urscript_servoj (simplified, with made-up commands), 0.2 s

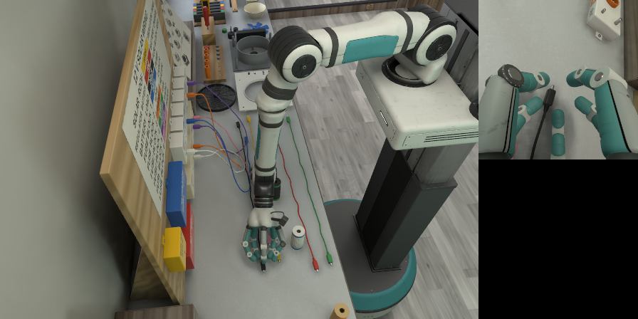R joints -14 77 97 -73 -50 115, 500 304 52, 9 78 -62, 92 -31 -25, 46, tips 0 -31 146, 29 -10 147, 19 25 146, -18 25 146, -29 -9 146. Torso joints 922. Base. Camera 561 767 1059, -1 -65 -76, -100 8 -5
servoj([-0.2497, 1.3524, 1.7001, -1.2685, -0.8791, 1.9986])
rq_move(180)
set_thumb([0.000, -0.031, 0.146])
set_index([0.029, -0.010, 0.147])
set_middle([0.019, 0.025, 0.146])
set_ring([-0.018, 0.025, 0.146])
set_little([-0.029, -0.009, 0.146])
set_torso([0.922])
set_base([0.000, 0.000, 0.0000])

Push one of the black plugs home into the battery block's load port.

servoj([-0.2698, 1.3999, 1.6558, -1.2091, -0.8748, 1.9931])
set_index([0.029, -0.010, 0.146])
set_middle([0.018, 0.024, 0.146])
set_ring([-0.019, 0.025, 0.146])
set_little([-0.029, -0.010, 0.146])
set_base([0.000, 0.000, 0.0002])
